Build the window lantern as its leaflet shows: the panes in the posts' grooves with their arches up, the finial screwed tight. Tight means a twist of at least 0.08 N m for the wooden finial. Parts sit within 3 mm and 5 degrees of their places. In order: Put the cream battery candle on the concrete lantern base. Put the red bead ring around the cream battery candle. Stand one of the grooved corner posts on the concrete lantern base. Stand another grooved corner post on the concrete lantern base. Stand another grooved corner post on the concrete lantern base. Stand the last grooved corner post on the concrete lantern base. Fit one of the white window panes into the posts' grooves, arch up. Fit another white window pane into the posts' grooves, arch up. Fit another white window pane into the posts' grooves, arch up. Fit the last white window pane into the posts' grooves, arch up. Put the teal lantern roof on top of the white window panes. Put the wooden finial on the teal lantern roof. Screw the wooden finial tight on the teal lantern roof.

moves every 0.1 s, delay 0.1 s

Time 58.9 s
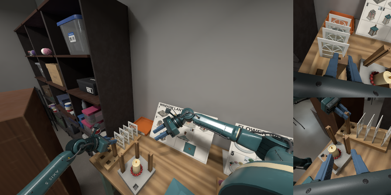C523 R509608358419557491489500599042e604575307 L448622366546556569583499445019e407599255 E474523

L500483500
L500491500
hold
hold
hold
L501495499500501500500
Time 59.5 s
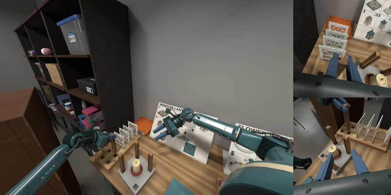C523 R509608358419558491489500599042e604575307 L449614366546556569583500445019e405596256 E474523

L503487497e499499501
L505474494500501501500e497496502
L508465491500502500500
L510455489500502500500
L512453486500502500500
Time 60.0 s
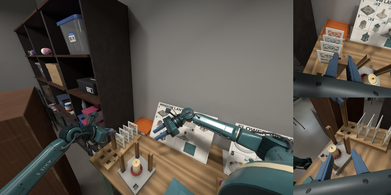C523 R509608358419557491489500599042e604575307 L451602363547556568582500443019e403594257 E474523

L516454482500503500500
L521460477500503500500
L527471471500503500500
L531483465500503500500
L534496462500503500500
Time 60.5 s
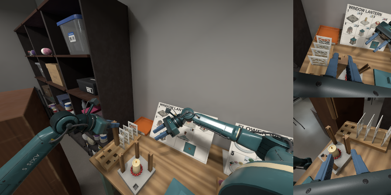C523 R509608358419557491489500599042e604575307 L460583353550556566580500440019e400588259 E474523

L534506462500503500500
L533517465500503500500
L530527468499503500500
L525536473499503500500
L520542478500503500500
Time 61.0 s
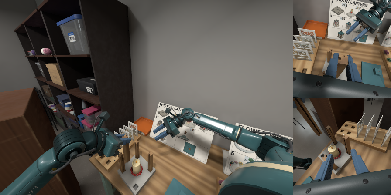C523 R509608358419557491489500599042e604575307 L478590333553556563577500436019e401595255 E474523

L515546483500503500500
L512548486
L510545489500502500500
L509540491
L505528494500501500500
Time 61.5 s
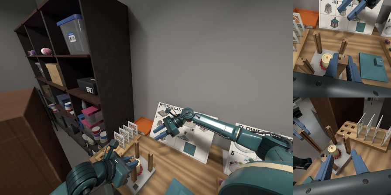C523 R509608358419557491489500599042e604575307 L486613325556556561574500433019e404607243 E474523

L502517497
L500509499
hold
L500501500
hold
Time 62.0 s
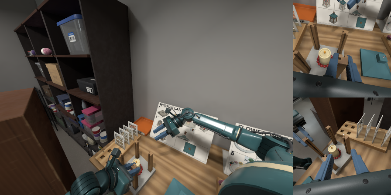C523 R509608358419558491489500599042e604575307 L487620324556556561573500432019e405610239 E474523

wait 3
L500502500500501499500
L500505500
L500507500
L500507500
L500508500
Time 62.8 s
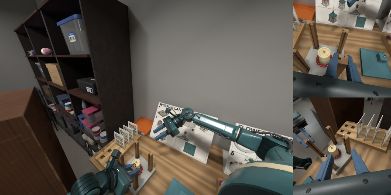C523 R509608358419558491489500599042e604575307 L487622324557556560573500432019e405610238 E474523

L500509500
L500509500
L500508500
hold
hold
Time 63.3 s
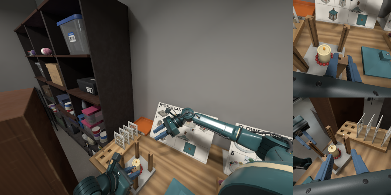C523 R509608358419558491489500599042e604575307 L487627324557556560573500432019e406611237 E474523

L500500500
hold
L500500500500500500523
hold
hold
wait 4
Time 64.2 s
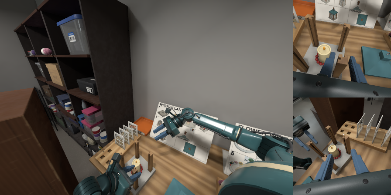C523 R509608358419558491489500599042e604575307 L487627324557556560573500432038e406612237 E474523

hold
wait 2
R496501504500502500500 L498496497
R490502508500504501496 L494491494
R481505515500507501500 L485484490
R473507522501511500500 L475481487
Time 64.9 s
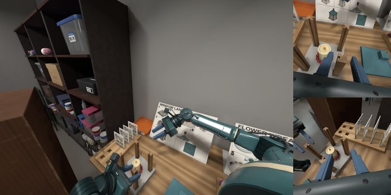C523 R507609360418557494492500600038e603576307 L485624322557556560573500432042e405611236 E474523

R467509528501514499500 L464487484
R464509532501515500494 L456496482
R463509533501516500500 L453502481
R463510533501516500500 L452504482
R463509533501517500500 L453505482499500501500
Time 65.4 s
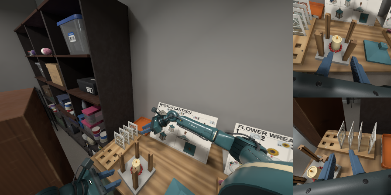C523 R489614375420557515517499599032e590583315 L464620313557556560573500432042e390603223 E474523

R463510533501517500500 L453505482
R463510533501516500500 L453506482
R464510532501516499496 L453507482
R467509530501515499500 L456507483500501501500
R471509526501514500500 L462507485
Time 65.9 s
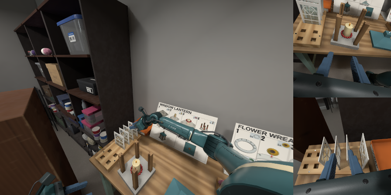C523 R470619392427558537544498590028e570588323 L440623304556557560573500432042e377589204 E474523

R480507519501510500500 L472506490
R488504512501506500500 L483505494
R495502506 L492503497
R498502502500502500500
hold
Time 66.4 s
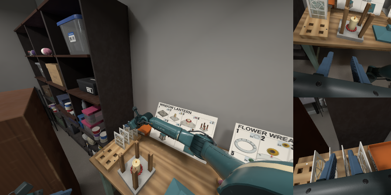C523 R462622399432557546554497584028e557590325 L429625300556557560572501431042e375582196 E474523

hold
R500504501
R500509502500500499495
R498516502
R497519503
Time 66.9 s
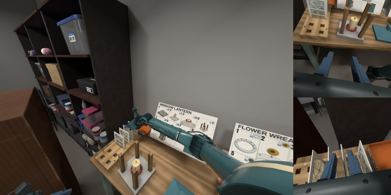C523 R462624400433558547555496583023e556590325 L429625300556558560573501431042e375582196 E474523

R497517502
R498512502
hold
hold
hold
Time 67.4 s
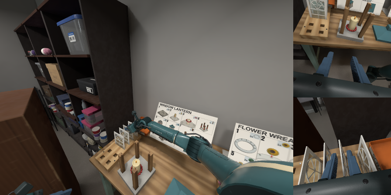C523 R460631401433558547555496583023e552592324 L429625300556557560573501431042e375582196 E474523

R500500500500500500477
hold
hold
hold
hold
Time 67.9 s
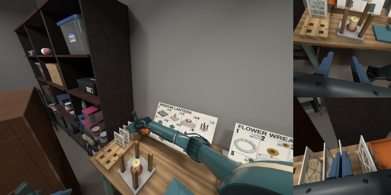C523 R460631401433558547555496583003e552592324 L429625300556557560573501431042e375582196 E474523

hold
R500497500
R500492500
R500483500
R499474499
R500473499
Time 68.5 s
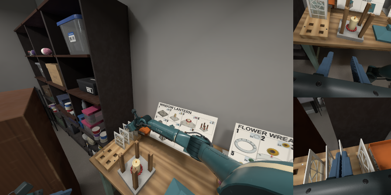C523 R460626400433558547555496583002e553591325 L429625300556557560573501431042e375582196 E474523

R500479499
R500487500
hold
hold
hold
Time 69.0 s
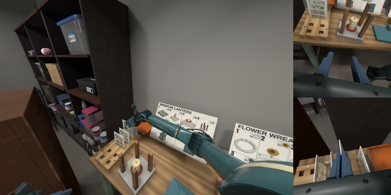C523 R460618400433558547555496583002e555588327 L429625300556557560573501431042e375582196 E474523

R501495498
R502487496
R505475493500501500500
R507464489500502501500
R509456486500503501500
R512454483499503500500
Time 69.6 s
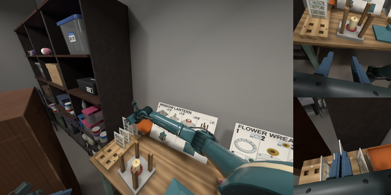C523 R462609397434558548556497583002e559586327 L429625300556557560572501431042e375582196 E474523

R515458477499504500500
R518464471499504500500
R522473464499503501500
R526482460499503501500
R527493457499503500500
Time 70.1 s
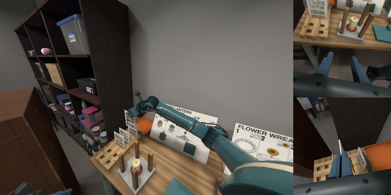C523 R471588384436558551562498579002e570581327 L429625300556557560572501431042e375582196 E474523

R527499457499503500500
R527503456499503500500
R527505456499503500500e535492482
R525507460499502501500
R521509466499502500500
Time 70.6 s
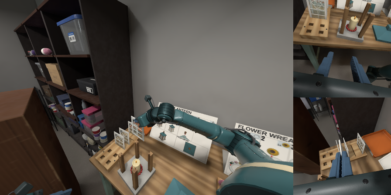C523 R485587362439558555566499575002e588579318 L429625300556557560572501431042e375582196 E474523

R514510478
R506510489499501500500 L500500500
R502507497
R501504499
hold
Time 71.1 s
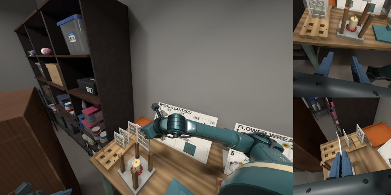C523 R491591351440558555568500573002e597577313 L429626300556557560573501431042e375582196 E474523

hold
hold
R500503501
R500505501
R500507500501499500500
R500508500
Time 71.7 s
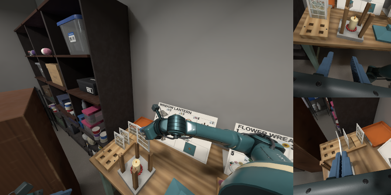C523 R492592352440558555568500573002e597577312 L429625300556557560573501431042e375582196 E474523

R500512500500500500500
R500517500
R500525500
R500530500
R500533500
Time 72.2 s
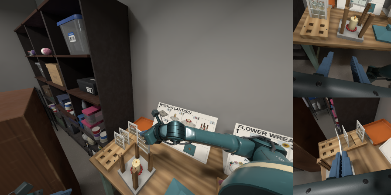C523 R491598352440558555568500574002e598580310 L429625299556557560573501431042e375582196 E474523

R500533500
R500533500
R500532500e500509494
R501530500
R501526500
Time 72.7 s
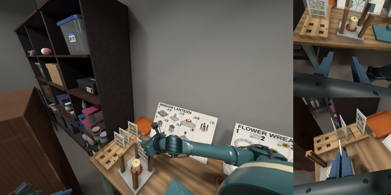C523 R491617352440558555568500573002e598586306 L429625299556558560573501431042e375582196 E474523

R500519500e498512493
R500511500e497512492
R500505500
hold
hold
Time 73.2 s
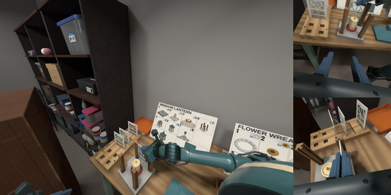C523 R492626351440558555568500573002e597591303 L429625299556557560573501431042e375582196 E474523

hold
R500501500500500500523
hold
hold
hold
R500499500
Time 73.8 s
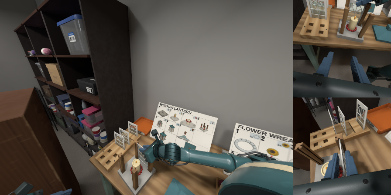C523 R492626351440558555568500573020e597591303 L429626299556557560573501431042e375582196 E474523

hold
hold
hold
R501493500
R500486500
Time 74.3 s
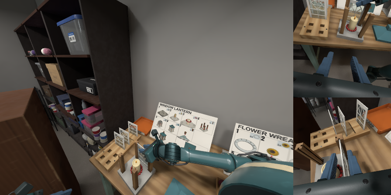C523 R492626351440558555568500573025e597591303 L429626299556557560573501431042e375582196 E474523

R493480508500499500500
R483478518500498500500
R473483530499496500500
R467490537499496501500
R464495541499495501500
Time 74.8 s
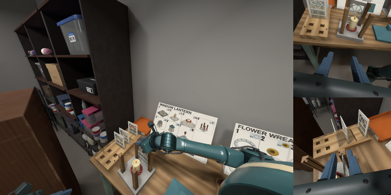C523 R485617358438558553566500575025e592590309 L429626300556558560573501431042e375582196 E474523

R463499541499495501500
R463502541499495501500e459498523
R464505540499496501500e459496521
R467509538500496501500
R470512534500496500500
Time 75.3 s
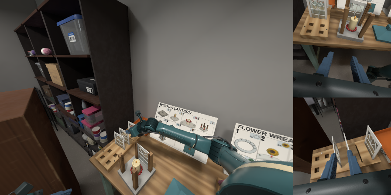C523 R466617380433558547559503581025e570591321 L429626299556558560573501431042e375582196 E474523

R479512525500497500500
R487509515
R495506507500499500500
hold
hold
